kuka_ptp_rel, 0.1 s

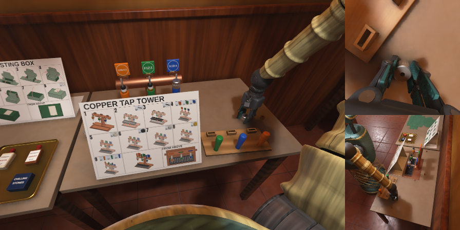R joints 157 37 -29 116 -37 -30 74, 510 -617 743, 0 0 -100, 99 11 0, 33. Torso joints 469. Base. Camera 126 -34 1321, 66 -29 -69, -40 -92 0

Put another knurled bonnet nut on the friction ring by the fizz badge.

PTP_REL {A1 1.41, A2 -0.38, A3 0.11, A4 0.17, A5 0.02, A6 -1.40, A7 -0.50}
GRIP(0.0)
